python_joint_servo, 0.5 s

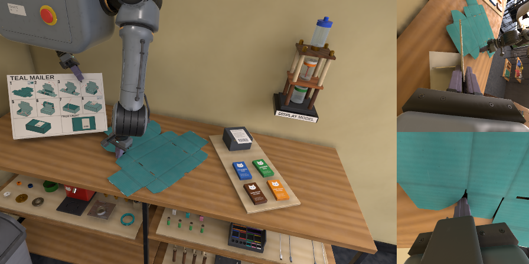R joints -31 8 -29 92 0 -54 38, 147 -71 14, 4 18 -98, -17 -97 -19, 0. L joints 36 58 -61 90 -67 20 -131, 368 245 249, -20 -67 -71, -82 -28 50, 12. Torso joints 681. Base. Camera -681 -597 836, 81 16 -57, 26 -96 10
right.servo_j([-0.544, 0.145, -0.505, 1.606, 0.003, -0.940, 0.666])
right.gripper.move(0.000)
left.servo_j([0.636, 1.017, -1.069, 1.570, -1.171, 0.342, -2.294])
left.gripper.move(0.012)
torso.move(0.681)
base.move(0.000, 0.000, 0.000)

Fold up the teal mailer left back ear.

right.servo_j([-0.548, 0.152, -0.506, 1.609, 0.008, -0.948, 0.664])
left.servo_j([0.633, 1.011, -1.078, 1.557, -1.168, 0.348, -2.328])
left.gripper.move(0.000)
